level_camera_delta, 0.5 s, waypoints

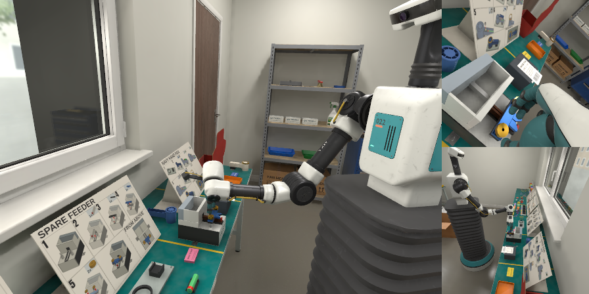R -19 513 889, -1 100 0, 9 0 100, 37, tips 15 20 124, 24 72 125, 6 73 125, -10 40 66, -22 39 59. Base. Camera 1424, 1 27 96, 100 -4 0

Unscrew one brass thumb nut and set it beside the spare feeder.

R500534501500577499497t500503500i500499501m500499500r500500500l500500500 B500500500
